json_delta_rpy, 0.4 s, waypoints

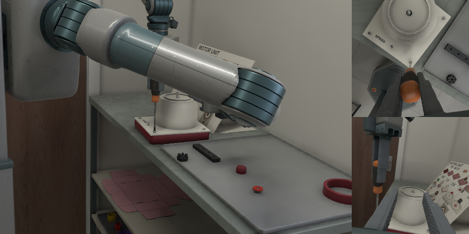R 520 -138 198, 19 98 -5, 98 -19 0, 50. L 446 0 197, 0 0 -100, 49 -87 0, 29. Base. Camera -430 -1273 554, 58 76 -28, 81 -59 5

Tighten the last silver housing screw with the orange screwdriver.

{"right": {"position": {"x": 0.5, "y": 0.1, "z": -0.3}}, "left": {"position": {"x": 0.3, "y": 3.6, "z": -3.8}, "rotation": {"roll": 0.1, "pitch": 0.1, "yaw": -60.2}, "grip": 0.14}, "base": {"forward": -0.1, "left": -0.1, "turn_left": 0.0}}
